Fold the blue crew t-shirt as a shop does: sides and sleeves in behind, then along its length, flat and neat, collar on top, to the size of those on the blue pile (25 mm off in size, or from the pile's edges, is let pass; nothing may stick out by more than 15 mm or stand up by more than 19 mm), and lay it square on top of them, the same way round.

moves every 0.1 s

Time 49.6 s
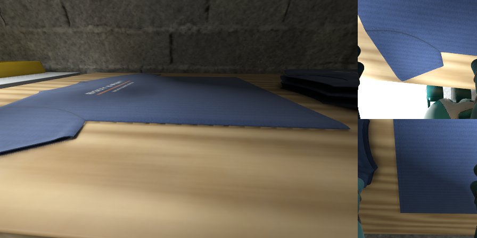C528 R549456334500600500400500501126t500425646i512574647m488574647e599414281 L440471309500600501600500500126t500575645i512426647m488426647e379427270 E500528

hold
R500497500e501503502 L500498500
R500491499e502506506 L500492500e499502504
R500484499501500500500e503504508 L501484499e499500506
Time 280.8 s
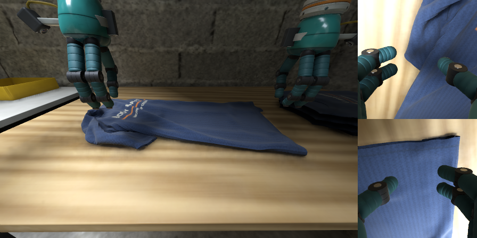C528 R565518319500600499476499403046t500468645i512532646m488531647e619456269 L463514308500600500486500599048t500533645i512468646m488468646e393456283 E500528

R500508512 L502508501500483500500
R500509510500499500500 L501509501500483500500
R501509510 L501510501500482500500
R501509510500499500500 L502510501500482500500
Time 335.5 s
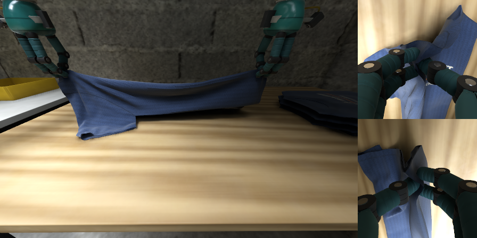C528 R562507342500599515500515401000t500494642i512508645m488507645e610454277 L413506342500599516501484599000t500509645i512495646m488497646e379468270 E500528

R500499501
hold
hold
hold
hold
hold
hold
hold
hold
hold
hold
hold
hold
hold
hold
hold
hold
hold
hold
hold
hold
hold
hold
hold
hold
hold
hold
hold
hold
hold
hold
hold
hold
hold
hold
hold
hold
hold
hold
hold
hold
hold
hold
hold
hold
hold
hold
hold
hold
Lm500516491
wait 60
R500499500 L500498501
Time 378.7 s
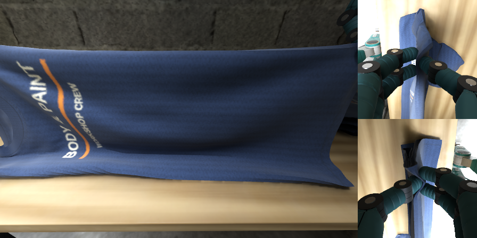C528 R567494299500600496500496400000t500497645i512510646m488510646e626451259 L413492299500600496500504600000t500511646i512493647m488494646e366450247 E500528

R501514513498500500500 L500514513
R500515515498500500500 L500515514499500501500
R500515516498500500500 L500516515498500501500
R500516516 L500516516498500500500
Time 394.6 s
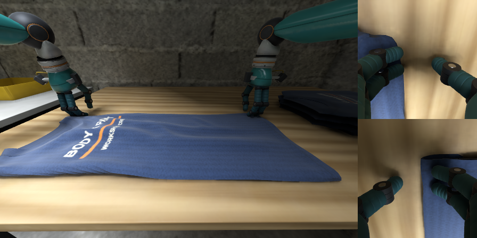C528 R567542352500600500500500400034t500474645i512525646m488525646e599476285 L412539352500597526500474597033t500526645i512476646m488476646e380476271 E500528

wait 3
Ri500500501 Lm500497501
hold
L500502501
hold
L501502503i500499501m500497501
L502502504
L502502505m500498501
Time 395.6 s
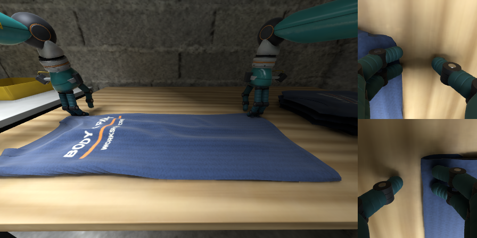C528 R567542352500600500500500400034t500474645i512525646m488525646e599476285 L413539353500597526500474597034t500526645i512475647m488474646e381476271 E500528

L501503505
L502503506m500499501
L502503506
L502503505
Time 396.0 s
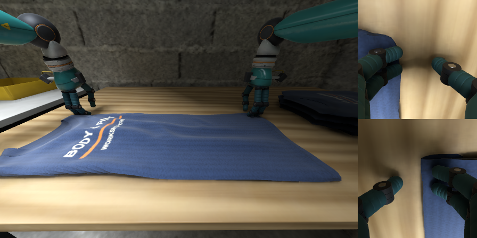C528 R567542352500600500500500400034t500474645i512525646m488525646e599476285 L413539355500597525500475597034t500526645i512475647m488474647e383477273 E500528

L501503505
Rm500501501 L501503504m500500501
L501503503
Ri500499501
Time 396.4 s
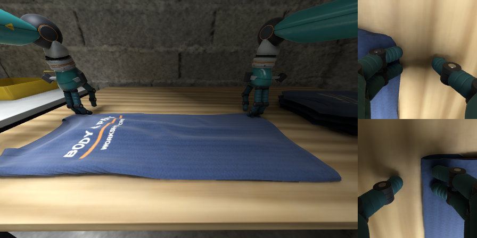C528 R567542352500600500500500400034t500474645i512525647m488525647e599476285 L414539356500597525500475597034t500526645i512475647m488475647e384477274 E500528

hold
Li500500499
Lm500500499
L500502501
R500502500 L500498501
R500499500 L501493501
R500495499 L502487501m500500501
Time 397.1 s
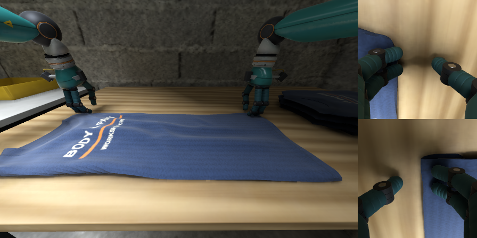C528 R567541351500600500500500400034t500474645i512525647m488525647e599476285 L414537356500597526500474597034t500526645i512475646m488475646e383476274 E500528

R500490498 L504484499
R501486496i500500499m500500499 L512485497
R500485494 L520489495
R500488493 L528494494
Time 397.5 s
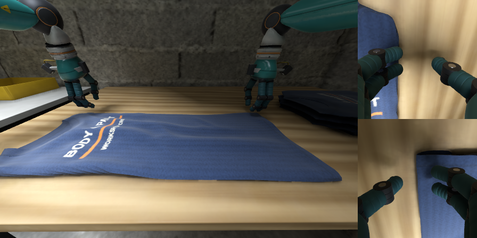C528 R567535350500600500500500400034t500474645i512524647m488525646e601474284 L420531355500597526500474597034t500526645i512475646m488475647e384474274 E500528

R500491491i500501500 L531499493m500500499
R500493487499500500500 L530505493
R500494483498500500500 L525509494
R500495479498500500500 L516514496
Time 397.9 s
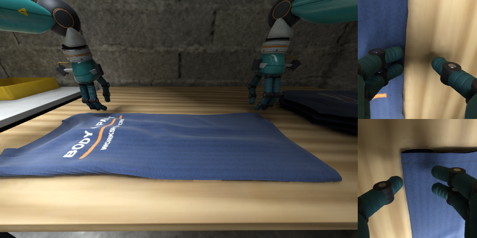C528 R567532343500600499500499400034t500474645i512525647m488525646e605472281 L432534352500597526500474597034t500526645i512475646m488475646e387476277 E500528

R500496475498500500500 L507517498
R500496471498500501500 L502515499
R500496469498500501500 L500511499
R501497467497500500500 L500506499
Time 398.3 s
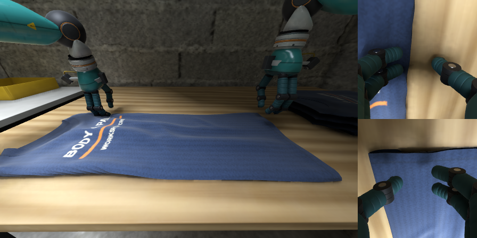C528 R567530331500600497500497400034t500474645i512525647m488525646e613471275 L433539352500597526500474597034t500526645i512475646m488475646e388479277 E500528

R500498465 L500503500i500500501
R500499465497500500500e516492484 Lm500500501
R500500466 L500501500
R500500466497500500500 L500498500
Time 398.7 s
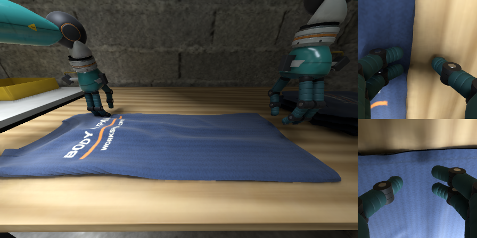C528 R567530315500600494500494400034t500474645i512525647m488525646e620468268 L433539351500597526500474597033t500526645i512476646m488476647e388479277 E500528

R500501466 L500494500
R501500466498500500500 L501488501
R500501465497500500500 L503484501
R500503465 L511485500
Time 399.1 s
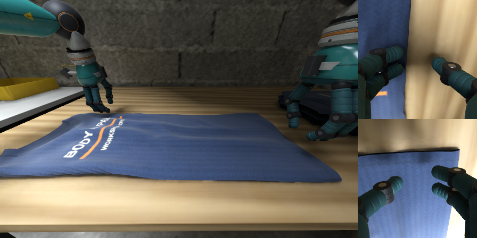C528 R567530300500600490500490400034t500474645i512525647m488525646e625466262 L434534352500597526500474597034t500526645i512475647m488475647e388477278 E500528

R500504467498500501500 L519488499
R500503471498500501500 L526493499
R500503474497500500500 L529499499
R500504478 L528505499
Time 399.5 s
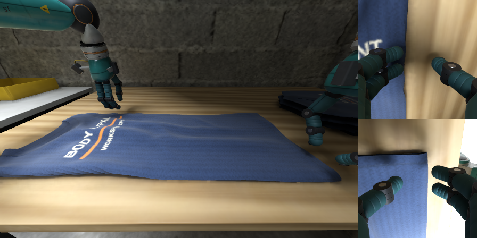C528 R566531289500599488500488401034t500474645i512525647m488525646e629465256 L444531351500597526500474597034t500526645i512475647m488475647e393477282 E500528

R500505481498500500500 L522510499
R500506485 L513514499
R500508489 L506516500
R500511493499500500500 L502515500
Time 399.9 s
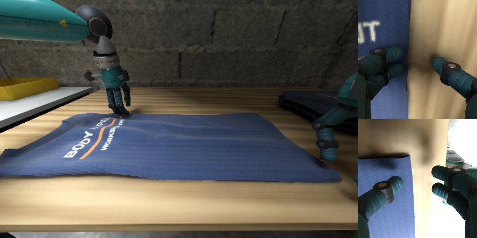C528 R566535282500599487500487401034t500474645i512525647m488525646e630465253 L451538351500597526500474597034t500526645i512475647m488475647e398480284 E500528

R500514494 L500511499
R500515495 L500506500
R500513497
R500509499 L500502500i500499500
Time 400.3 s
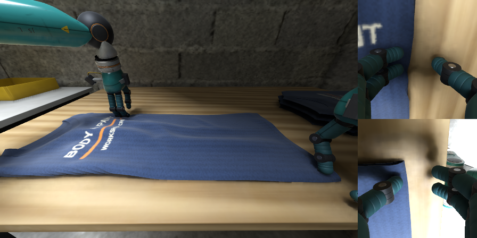C528 R566541280500599486500486401034t500474645i512525647m488525646e630468253 L451539351500597526500474597033t500526645i512476647m488476647e398481284 E500528

R500505500 L500501500m500499500
R500503500 L500498500
L500493500i500498500
Rt500500501 L501488501
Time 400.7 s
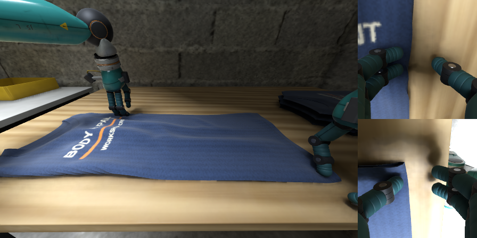C528 R566541280500599486500486401033t500474645i512525647m488525646e630468253 L451537351500597526500474597034t500526645i512475646m488475647e398481284 E500528

L504484501i500499500
L511484500
L519488500i500501500
Rt500499500 L526493501
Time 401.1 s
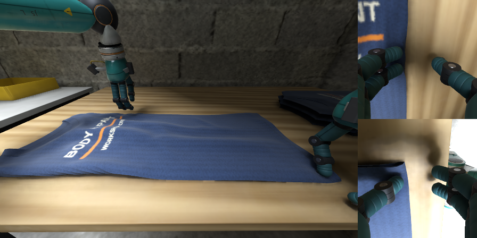C528 R566541280500599486500486401033t500475646i512525647m488525646e630468253 L457532351500597526500474597034t500526645i512475646m488475647e400478286 E500528

L529499501
L527505500
L522510500
Rt500498501 L514514500
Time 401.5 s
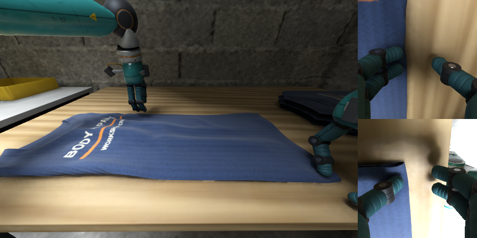C528 R566541280500599486500486401033t500475645i512525647m488525646e630468253 L466534351500597526500474597034t500526645i512475646m488475647e408480290 E500528

L506516500
L501515500
L500510500
L500505500
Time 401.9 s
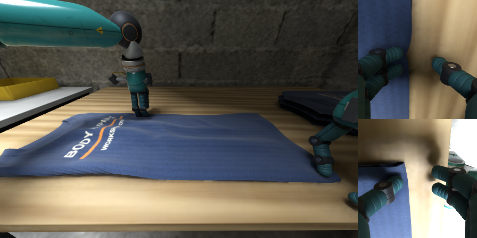C528 R566541280500599486500486401033t500474646i512525647m488525646e630468253 L468539351500597526500474597034t500526645i512475646m488475647e410483290 E500528

hold
L500502500
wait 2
Li500499500
R500501500
Rt500498500 L500500500t500508500i500489500m500490500
L500498500t500517500i500478500m500479500
L500494500t500524500i500467499m500467499
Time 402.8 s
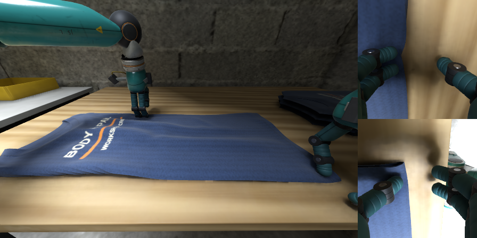C528 R566541280500599486500486401034t500474645i512525647m488525646e630468253 L468539351500597526500474597046t500532646i512469646m488469646e410483290 E500528

L500490500t500526500i500459496m500459496
L500485500t500524500i500459493m500458493
L499481501499500500500i500482498m500480497
L498480500498500500500t500509500i500501502m500500502
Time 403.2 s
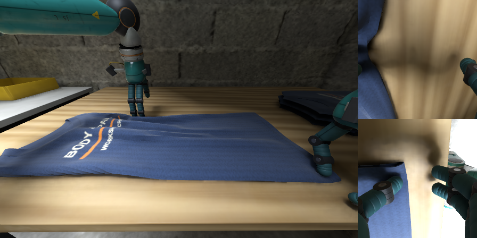C528 R566541280500599486500486401034t500474645i512525647m488525646e630468253 L468533351500597525500475597119t500561646i512425642m488425643e410480290 E500528

L498479499498500500500i500511504m500511504
L496479496498500500500
L494479492497500500500t500501499i500505501
L491478489496500500500
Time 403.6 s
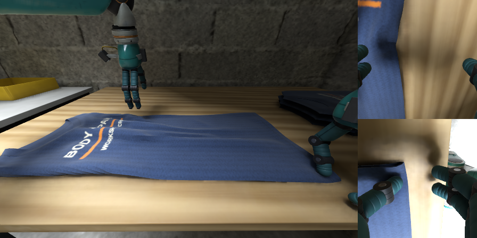C528 R566541280500599486500486401034t500474645i512525647m488525646e630468253 L466523348500598521500479598112t500565646i512435646m488435646e408475290 E500528

Rt500499501 L488478485496500500500
L484479481496500500500
L483479478496500500500
L482481477495500500500
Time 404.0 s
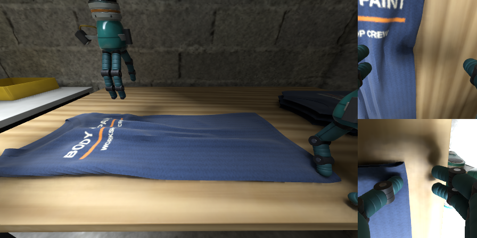C528 R566541280500599486500486401034t500474646i512525647m488525646e630468253 L459513339500599516500484599112t500565645i512436646m488436646e401470288 E500528

L481483477495500500500
L480485479495500500500
L481486481495500500500
L481487483496500500500
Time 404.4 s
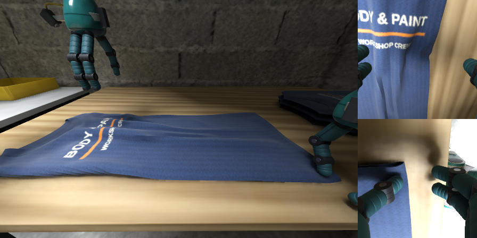C528 R566541280500599486500486401033t500474646i512525647m488525646e630468253 L451507331500599510500490599112t500565645i512436646m488436646e393467283 E500528

L481488485496500500500
L480490486496500500500
L481492487496500500500
Rt500498500 L482493488496500500500
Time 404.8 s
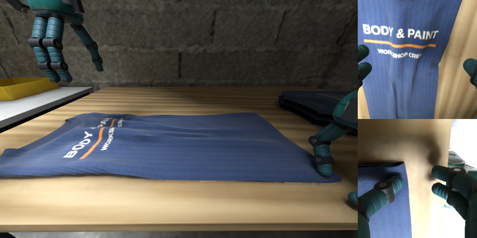C528 R566541280500599486500486401033t500474646i512525647m488525646e630468253 L442503324500600504500496600112t500565645i512436646m488436646e386464277 E500528

L483494489497500500500
L485495491497500500500
L488496493
L491498495
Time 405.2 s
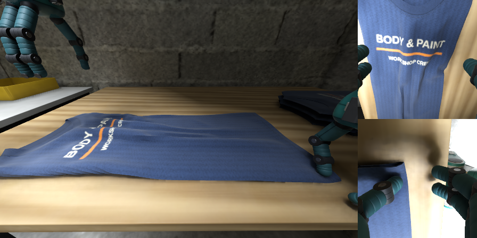C528 R566541280500599486500486401034t500474645i512525647m488525646e630468253 L435500320500600501500499600112t500565645i512436646m488436646e381462273 E500528

L494499497499500500500
L496499498
hold
hold
hold
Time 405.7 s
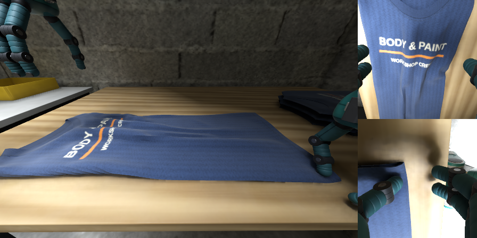C528 R566541280500599486500486401034t500474645i512525647m488525646e630468253 L434500319500600500500500600112t500565645i512436646m488436646e380461272 E500528

L497501500
Rt500498501 L493501499
L487500497
L482499496
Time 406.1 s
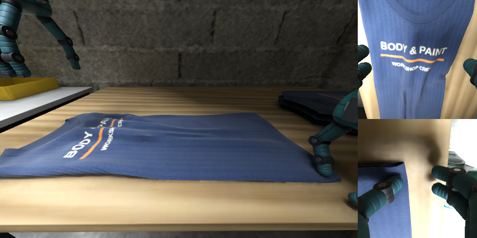C528 R566541280500599486500486401034t500474645i512525647m488525646e630468253 L430500318500600500500500600112t500565645i512436646m488436646e378461270 E500528

L478500496e488491484
Rt500499501 L477501495e487492482
L478500495
L480500496
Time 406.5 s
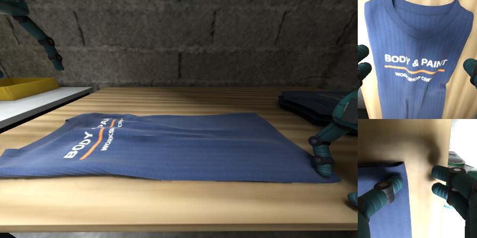C528 R566541280500599486500486401033t500474646i512525647m488525646e630468253 L421501316500600500501500600112t500565645i512436646m488436646e373458262 E500528

L484500497
L490500498
L495500499
Rt500498500
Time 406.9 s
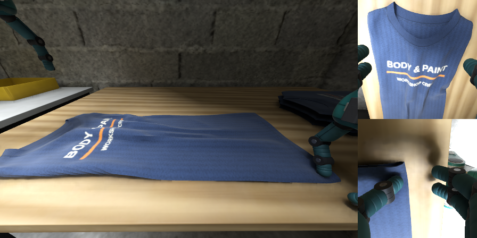C528 R566541280500599486500486401033t500474646i512525647m488525646e630468253 L417501315500600500501500600112t500565645i512436646m488436646e371457259 E500528

hold
hold
L502500503
L503501505
L505502509
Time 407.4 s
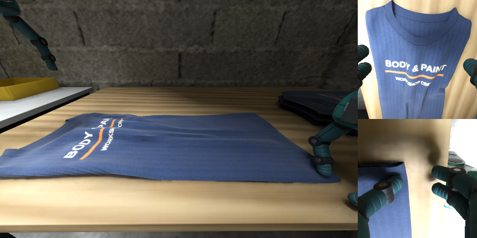C528 R566541280500599486500486401034t500474645i512525647m488525646e630468253 L418501317500600500501500600112t500565645i512436646m488436646e371458260 E500528

L508503513501500500500
L511504516502500500500
L513505519
L515506522502500501500
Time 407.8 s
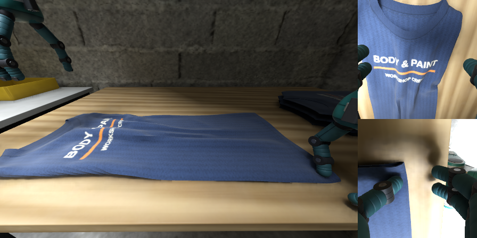C528 R566541280500599486500486401034t500474645i512525647m488525646e630468253 L422502323500600502500498600112t500565645i512436646m488436646e376460266 E500528

L517507523503500501500
L519509524503500500500
L521510524503500500500
L522511525503500500500
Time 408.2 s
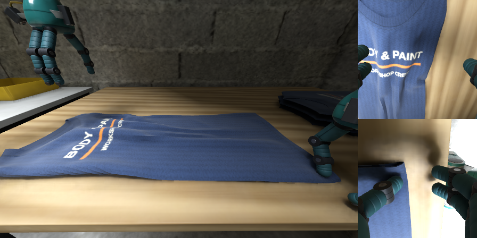C528 R566541280500599486500486401034t500474645i512525647m488525646e630468253 L431506335500600506500494600112t500565645i512436646m488436646e383464275 E500528

L524513524503500500500
L525514523503500500500
L526515521503500500500
L526516520504500500500
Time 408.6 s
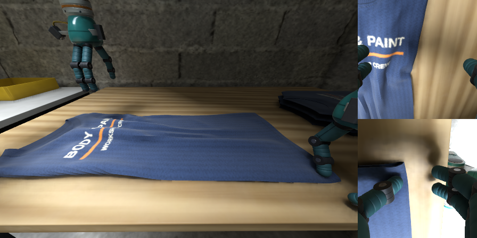C528 R566541280500599486500486401034t500474645i512525647m488525646e630468253 L442513345500600510500490600112t500565645i512436646m488436646e393468283 E500528

L527516518504500500500
L530516516503500500500
L532517515503500501500
L532519514503500500500
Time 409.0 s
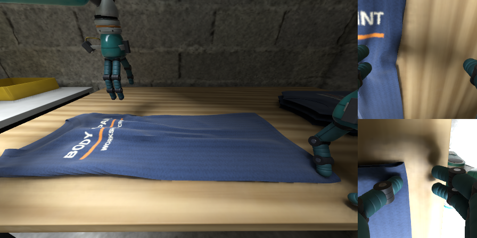C528 R566541280500599486500486401034t500474645i512525647m488525646e630468253 L455520352500599514500486599112t500565645i512436646m488436646e404472289 E500528

L529520512503500500500
L522521508503500500500
L515520505
L507522502501500500500
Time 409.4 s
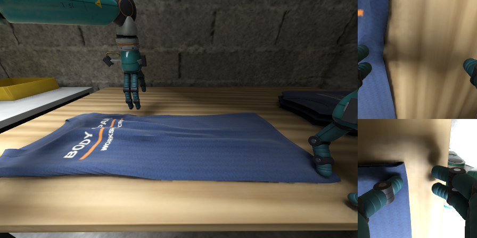C528 R566541280500599486500486401034t500474645i512525647m488525646e630468253 L463528355500599516500484599112t500565645i512436646m488436646e413476292 E500528

L503522501
L501521500
L501518500
L500513500
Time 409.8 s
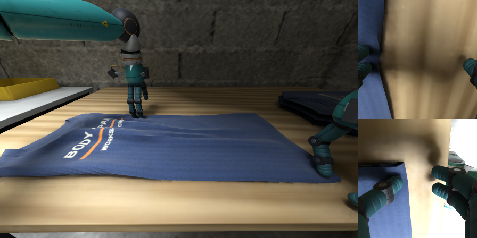C528 R566541280500599486500486401034t500474645i512525647m488525646e630468253 L464537356500599517500483599112t500565645i512436646m488436646e414480291 E500528

L500509500
L500504501
L500502502m500501500
L500502504
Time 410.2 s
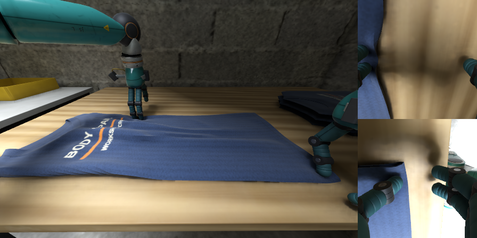C528 R566542280500599486500486401034t500474645i512525647m488525646e630468253 L464539356500599516500484599113t500565645i512435646m488435646e414481292 E500528

L500501505501500500500i500501501
L500501506i500502501
L499501507
L499501508i500504502m500502501
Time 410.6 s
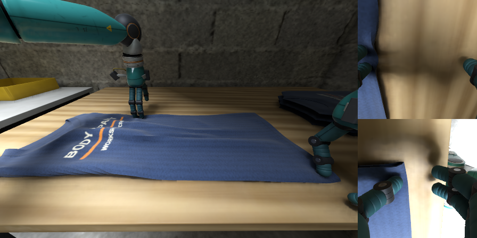C528 R566542280500599486500486401034t500474645i512525647m488525646e630468253 L464539359500599517500483599113t500565645i512434646m488436646e416481292 E500528

L500501509
L500501508i500505501
L500502508
L500502508i500505501
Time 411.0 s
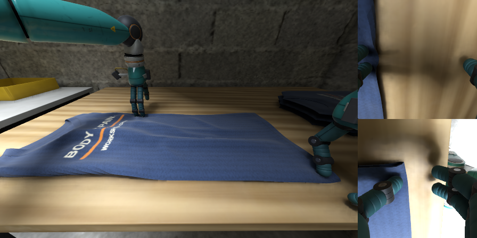C528 R566542280500599486500486401034t500474645i512525647m488525646e630468253 L464539362500599516500484599112t500565645i512435646m488436647e419480293 E500528

Rt500499501 L500501507i500505501
L500501505m500502500
hold
hold
hold
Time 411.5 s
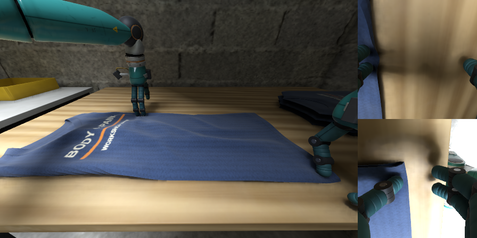C528 R566541280500599486500486401034t500474646i512525647m488525646e630468253 L465538363500599517500483599111t500565645i512437647m488437647e421480294 E500528

hold
L499499501
L499495501i500503501
Rt500498500 L499489501
L500484501i500499500m500499500
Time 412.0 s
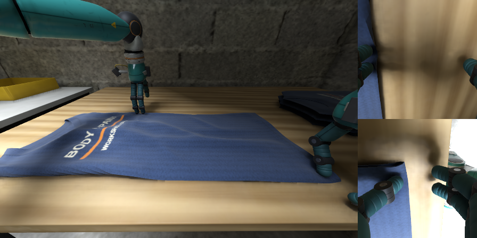C528 R566541280500599486500486401033t500474646i512525647m488525646e630468253 L464536363500599517500483599109t500565645i512439647m488437647e420479294 E500528

Rt500498500 L500482500i500497499
L499482499
L496484495
L493486491501500500500
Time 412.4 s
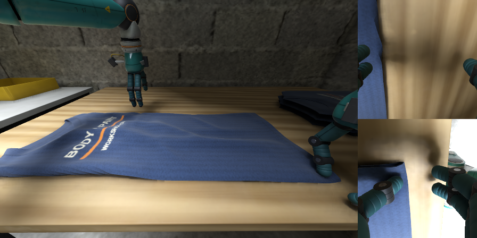C528 R566541280500599486500486401034t500474645i512525647m488525646e630468253 L463528362500598518500482598111t500565645i512437647m488437647e418475294 E500528

L490487483
L485488475
L481489467500500500500
L478490462501500500500
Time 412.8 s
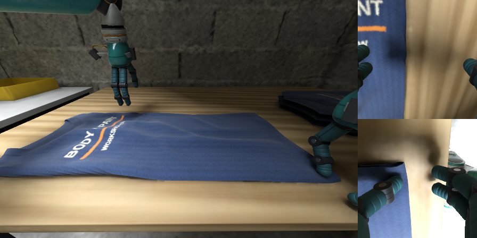C528 R566541280500599486500486401034t500474645i512525647m488525646e630468253 L456522350500598520500480598111t500565645i512437647m488437647e405474289 E500528

L476492459
L476494458500500499500
L477498459
L477500461500500500500
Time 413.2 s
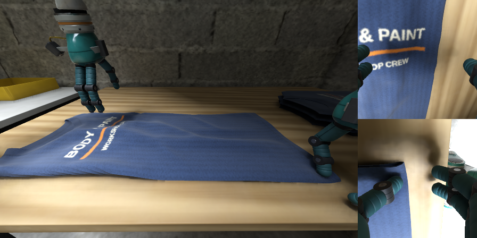C528 R566541280500599486500486401034t500474645i512525647m488525646e630468253 L447520334500598522500478598111t500565645i512437646m488437647e388472278 E500528

L476502460500500500500
L476504458
L477506459500500499500
L478508461
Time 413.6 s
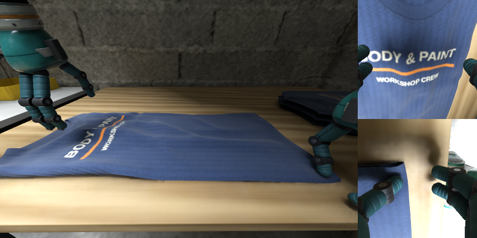C528 R566542280500599486500486401034t500474645i512525647m488525646e630468253 L435522314500597523500477597111t500565645i512437646m488437647e374469263 E500528

L481509467501499500500
L485509473
L489510481500500500500
L492511488
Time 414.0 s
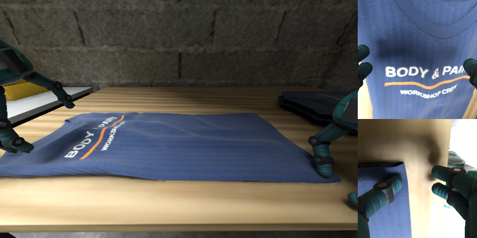C528 R566542280500599486500486401034t500474645i512525647m488525646e630468253 L429527304500597524500476597111t500565645i512437646m488437647e366465252 E500528

L495515493
L497519496500500500500
L499521497
L499519498e500505500
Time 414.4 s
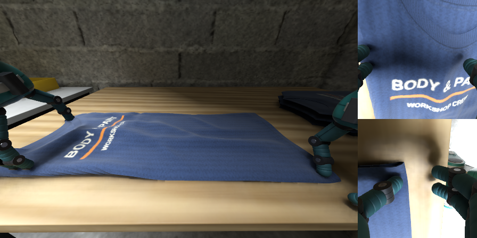C528 R566541280500599486500486401034t500474645i512525647m488525646e630468253 L428535302500597524500476597111t500565645i512437646m488437647e365467249 E500528

L499514499
L499507501
L500504500
hold
